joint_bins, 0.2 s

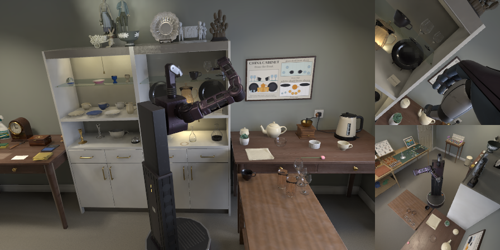R joints 115 39 -66 103 93 -68 25, 467 -11 1451, 30 25 -92, 59 71 39, 28, tips 12 19 104, 17 60 105, 3 59 105, -10 60 102, -23 62 92. Torso joints 800. Base. Camera -697 -1453 1790, 47 81 -35, 85 -52 -6

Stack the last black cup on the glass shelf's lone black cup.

116 139 125 144 117 135 134 95 128 128 128 128 129 128 128 129 128 128 130 128 128 130 128 128 128 128 128
